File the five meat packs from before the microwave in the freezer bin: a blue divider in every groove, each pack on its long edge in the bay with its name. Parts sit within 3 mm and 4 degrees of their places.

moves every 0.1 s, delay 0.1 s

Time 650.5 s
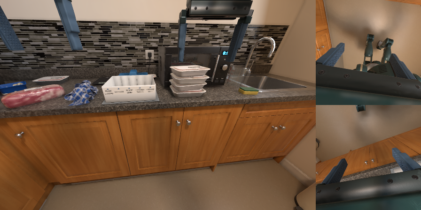C528 R525507324500600499400500500110e570473268 L441500312500600500600500501110e400480259 E500529

hold
R500498500 L500498500
R500493500e500493500 L500493500e500493500
R500486500e500485500 L500486500e499485500
R500479500e500479500 L500480500e500479500
R500474500e499478500 L500475500e502477501
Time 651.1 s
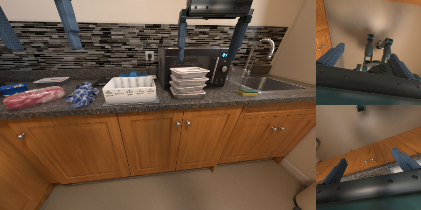C528 R525506324500600499400500500110e570473268 L441499312500600500600500501110e400480259 E500529

R500474500e498478501 L500473500e503477501
R500477500e499479500 L500476500e501478501
R500479500e500479500 L500479500e500479500
R500480500e500479500 L500480500e500479500
R500479500e500479500 L500480500e500479500
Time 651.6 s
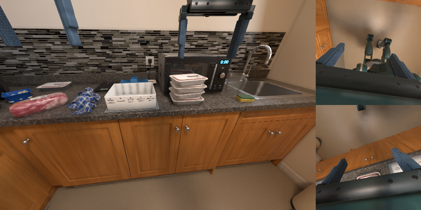C528 R525505324500600499400500500110e569474268 L441498312500600500600500501110e401481260 E500529

R500478500e500479500 L500479500e500479500
R500479500e500479500 L500479500e499479500
R499480500e500479500 L500479500e500479500
R500480500e500479500 L500479500e500479500
R500481500e501479500 L500481500e499480500
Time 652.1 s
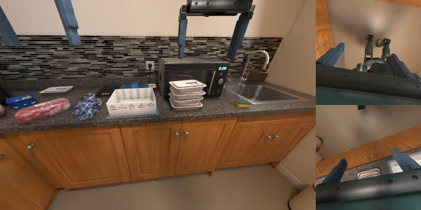C528 R525505324500600499400500500110e569473268 L441498312500600500600500501110e401479260 E500529

R500485500e503479499 L500485500e497480499
R500492500e502486499 L500492500e497487499
hold
hold
hold
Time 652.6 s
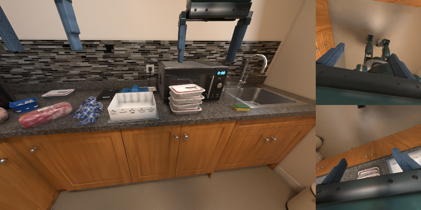C528 R525507324500600499400500500110e570473268 L441500312500600500600500501110e400480259 E500529

hold
hold
R500499500 B501502498
B504505495
B507509492
B509513488
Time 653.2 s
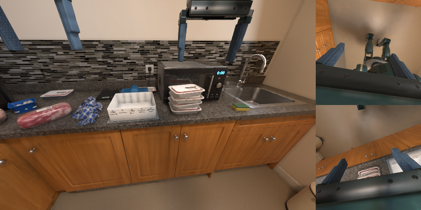C528 R525507324500600499400500500110e570473268 L441499312500600500600500501110e400480259 E500529

B511517485
B514520482
B516522480
B518525477
B520528474
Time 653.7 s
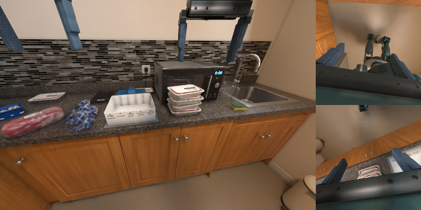C528 R525507324500600499400500500110e571473267 L441499312500600500600500501110e401480258 E500529

B522530472
B524532470
B525534468
B526536466
B527537465
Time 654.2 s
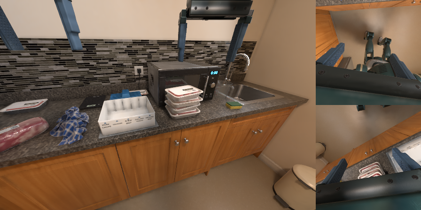C528 R525507324500600499400500500110e571473267 L441500312500600500600500501110e402480257 E500529

B528539464
B528539464
B528539464
B529539464
B529538464
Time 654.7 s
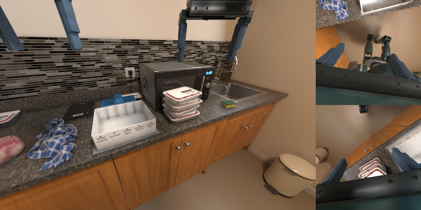C528 R525507324500600499400500500110e572473267 L441499312500600500600500501110e402480257 E500529

B528537465
B526536466
B526536467
B525534468
B523532470
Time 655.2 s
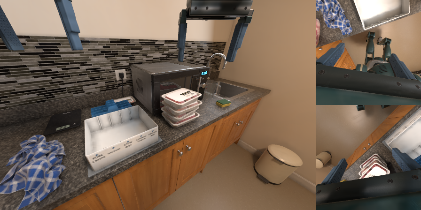C528 R525507324500600499400500500110e570473268 L441500312500600500600500501110e400480259 E500529

B521530472
B520527475
B518524478
B515521480
B512518483
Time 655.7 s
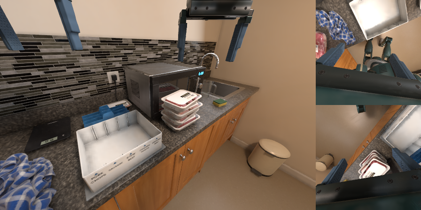C529 R525507324500600499400500500110e570473267 L441500312500600500600500501110e400480259 E500529

B510515486
B508512489
B506508493
B503504496
hold
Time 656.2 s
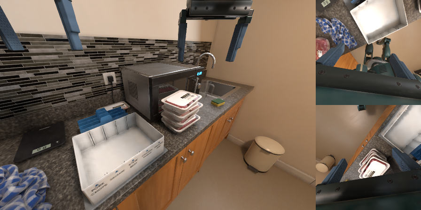C529 R525507324500600499400500500110e570473267 L441500312500600500600500501110e400480259 E500529

hold
hold
hold
E500502
E502512
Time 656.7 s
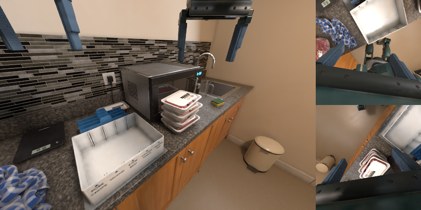C529 R525507324500600499400500500110e570473268 L441499312500600500600500501110e400480259 E500529

E504526
E504532
E503525
hold
hold
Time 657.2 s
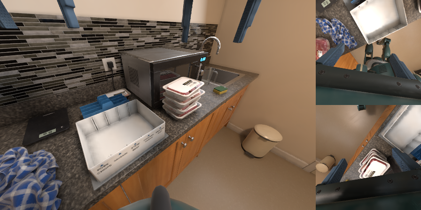C535 R527505324500600499400500501110e570471268 L442497314500600500600500500110e401478262 E501536

hold
hold
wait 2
L499506504500502500496e496505506
L498514510500505500484e492511513
L496527520500510500500
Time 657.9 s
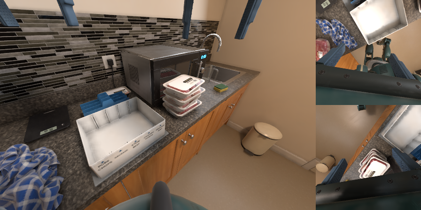C536 R527504324500600499400500501110e570471268 L441500316500600500600500496098e399480265 E501537

L494537528500514500482
L493544532500517500500
L492547535500518499480e491520520
L492549536501518499500e494519520
L492549536501518500480e495520520
